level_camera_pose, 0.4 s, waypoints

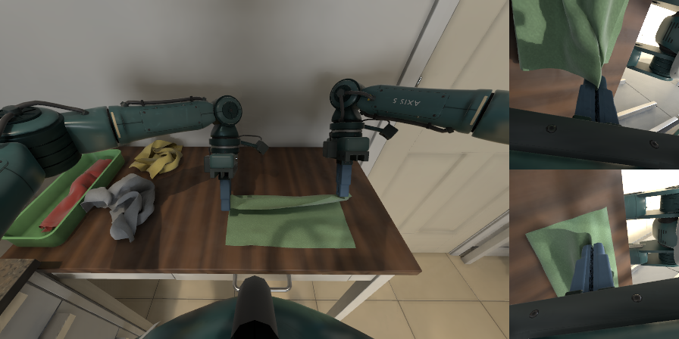R 202 344 310, 0 83 -55, 0 -55 -83, 2. L -66 372 292, -1 84 -54, 0 -54 -84, 2. Base. Head 0 42. Camera 1283, 0 67 74, 100 0 0
R550586328500583445500445417002 L483593323499584446500446416002 B500500500 E500500

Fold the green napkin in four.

R551592322500574433500433426003 L484598316499575434500434425003
